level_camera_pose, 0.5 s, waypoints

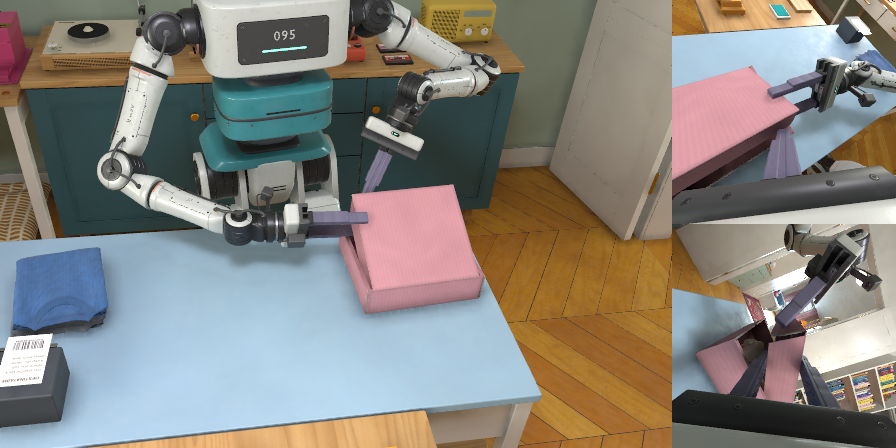R 91 909 1150, 99 5 16, 11 -88 -46, 55. L 105 885 1221, -38 81 -44, -93 -33 19, 0. Base. Camera 1788, 3 62 78, 100 -4 0
R523727538599505516511412454055 L526721555462581456407467519000 B500500500

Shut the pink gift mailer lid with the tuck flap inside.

R523727539599504517511412453051 L527724551464580453407469519004
